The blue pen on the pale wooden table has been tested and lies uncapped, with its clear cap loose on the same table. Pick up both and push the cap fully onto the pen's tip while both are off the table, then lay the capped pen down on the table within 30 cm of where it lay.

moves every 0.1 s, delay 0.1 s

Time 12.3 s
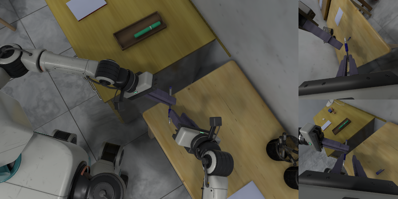C576 R527721287476576560589542483037e525671174 L521727301576562480436577492008e395690325

R534517479499511486500e476497481
R536522480499510486503e479495484 L500499500
R539526482499510486500e485495490
R537529483499511486500e488495492
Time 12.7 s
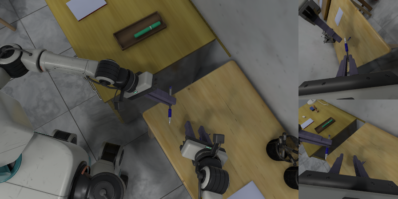C576 R543730279503579561592522468041e516669167 L521726301576562480436577492008e395690326

R527531484499511486500e489497493
R515529487499510487500e491503494
R506523493499509489500
R503516498500507491500
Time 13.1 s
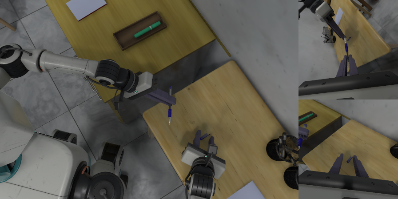C576 R551743273527577558588504454041e512671165 L521726301576562480436577492008e395690326

R502508500
hold
hold
hold
hold
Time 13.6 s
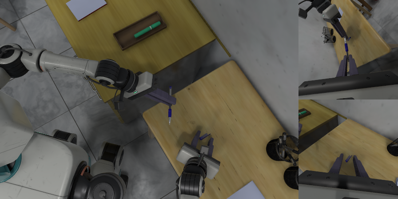C576 R551745273532575557587501451041e512675164 L521727301576562480436577492008e395690326

R509507501
R517514503
R512519505499499499500
R501519506499498499500
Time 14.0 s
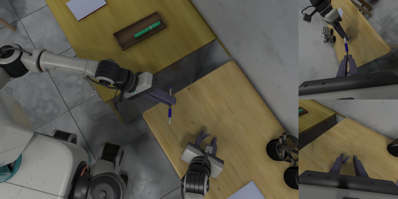C576 R556750275532576557588500452041e516677167 L521727301576562480436577492008e395690326

R494513505
R492506502
R494502501
hold
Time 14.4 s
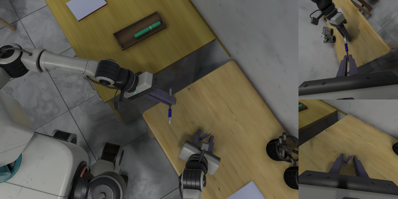C576 R553754276531576557588499452041e517680168 L521726301576562480436577492008e395690326

hold
R500500500500500500460
hold
hold
hold
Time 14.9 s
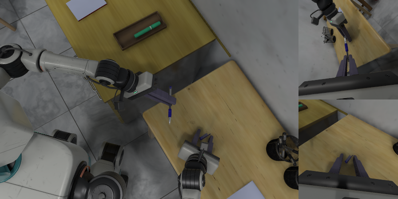C576 R553754276532575558588499453013e517680168 L521726301576562480436577492008e395690326

hold
hold
hold
hold
R503495500500498502500 L501501503501500500500
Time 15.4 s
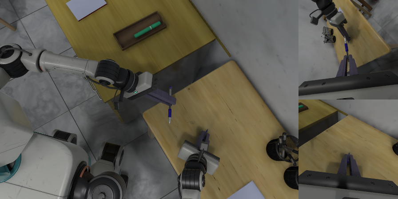C576 R553753276531576558588500453010e516680167 L521727301576562480436577492008e395690326

R504487501500496504500 L501501506
R493478503501492506500 L501500509502499499500
R480471504502489508500e499462502 L501500510503498499500
R473469505502487510500e496471501 L502500511503498499500
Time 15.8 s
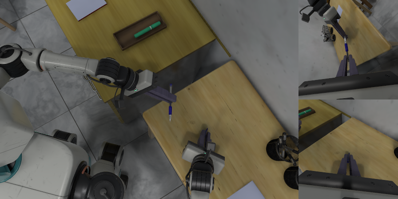C576 R550745277518577561593508463010e518666168 L522727305577561483437577493008e395690326

R469471507502487511500e495490498 L503501513503497499500
R466473508502486511500e495505495 L503501514504497499500
R463475508503486511500e497511496 L503500514504497498500
R462476509503486511500e502512500 L502501513503498498500
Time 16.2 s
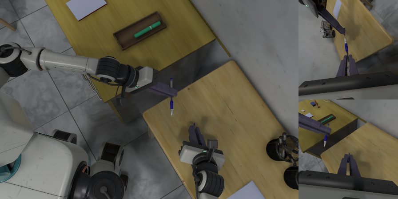C576 R533731280490576565596526485010e516665167 L523727311579560491439579495008e395689326

R464478510502487511500e508512504 L502501510503498499500
R472484512501489509500 L503501505503498499500
R482489512501491507500 L503500500
R491495507501495504500 L501500498
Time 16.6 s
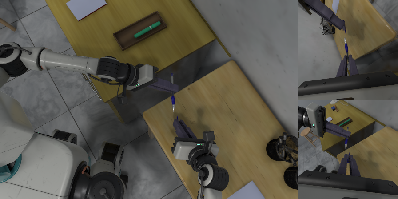C576 R523725285472572563593537500010e521669171 L524727313580560494440580497008e395689326

hold
R500500500
hold
R500500500
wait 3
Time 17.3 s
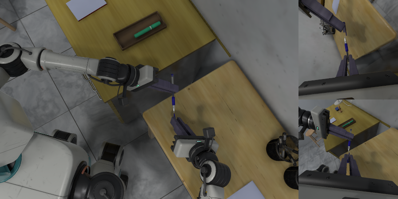C576 R522724285470572563593538501010e522669171 L524727313580560494440580497008e395689326

R500500503
R500499506
R500499509
R500500512
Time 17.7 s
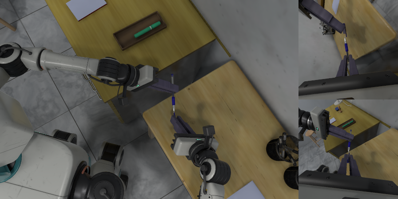C576 R522724288470572563593538501010e524668173 L524727313580560494440580497008e395689326

R500500513
R500500512
R500500512501501500500
R500500512
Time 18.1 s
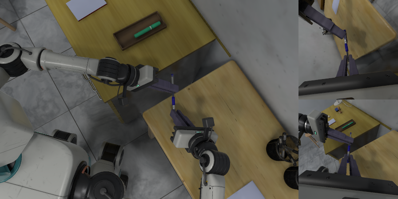C576 R522724293470572563593538501010e528668177 L524728313580560494440580497008e395689326

R500500512
R500500511
R500499511 L500499497500500500500
R500499511
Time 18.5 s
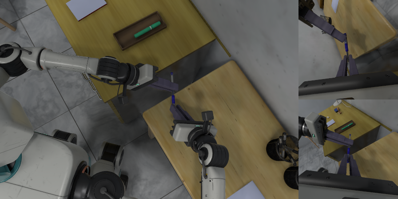C576 R522724297470572562593538500010e532667181 L524728315580560496440580496008e395689326

R500499509
hold
hold
R501499499
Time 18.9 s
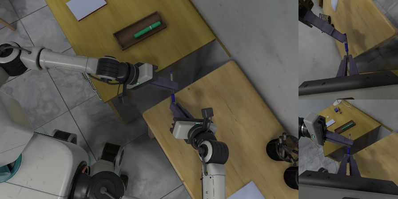C576 R522724298470572562593538501010e533667182 L523728316580560497440580496008e395689326

R501499493e492504492
R500499492
R500500494
R500501496
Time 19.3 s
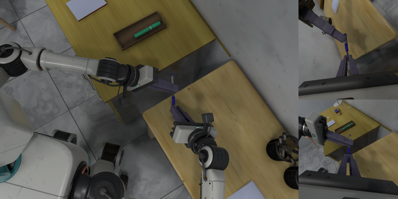C576 R522724295471571564593538501010e530668178 L524727313580560495440580497008e395689326

hold
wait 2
L500500502500500500528
hold
hold
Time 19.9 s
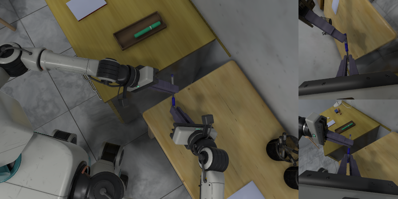C576 R522724295471571564593538500010e529668178 L524728313580560494440580497008e396689326

R500500499
hold
hold
L492495500
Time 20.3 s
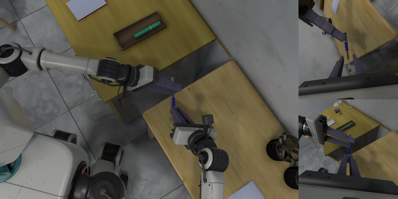C576 R522724294471571564593538500010e529668178 L524727313580560495440580497036e395689326

L479487502
R504503498499500498500 L467481504498499500504
R513510493499501495500 L458481505495496501500
R522518488500502491500 L452483507492494502513
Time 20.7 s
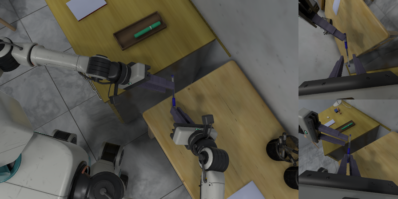C576 R524725294472572563593536500010e529668177 L513721314580560495440580494036e383687332

R530524484500504487500 L450488509491494502500
R532527483499504486500e489496490 L451493510492495502507
R530529483499504487500 L455498510492495502500
R526528486500503488500 L463500508493496502504
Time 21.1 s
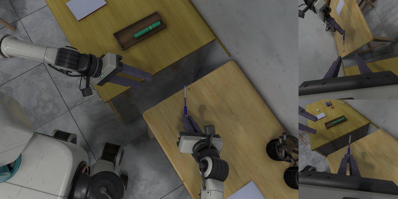C576 R536736287489576564598518495010e524666173 L491717319579561495439577479056e363687337

R521527489500503489500 L472502507495497502500
R515525492499503491500 L482502504497498501500
R508522495499502493500e505498505
R504518498500501496500e505502504 L499501500
